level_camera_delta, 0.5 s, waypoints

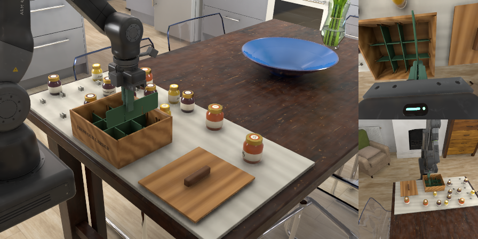R -134 536 1005, 0 100 0, 70 0 -72, 2. Base. Camera 697, 1 50 87, 100 -2 0

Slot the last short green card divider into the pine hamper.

R500552500500500500498 B500500500
